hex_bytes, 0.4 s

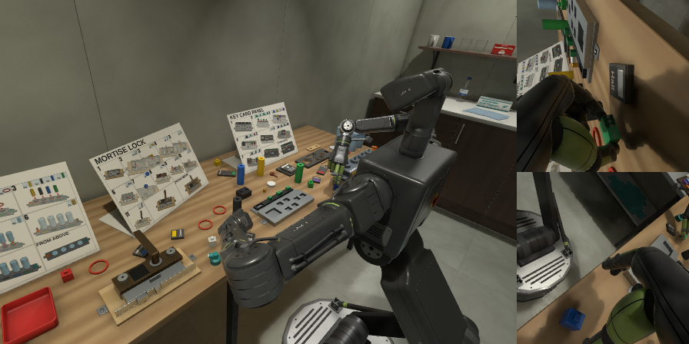R 405 622 1085, 0 100 0, -38 0 -92, 96, tips 15 -12 123, 24 106 124, 7 107 125, -10 40 66, -21 39 60. L -48 679 757, -48 71 52, -72 1 -69, 14, tips 15 -26 124, 16 -67 125, 7 -44 65, -9 -40 58, -21 -40 53. Base. Camera 703, 3 50 87, 100 -7 0

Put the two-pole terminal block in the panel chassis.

8008008008008008000008008008008008008008008008008008008008008008007157F971B7C8BB37A8FFA8008008008008008008007FF7E17FA7FA7F37FE7F67EF800800800
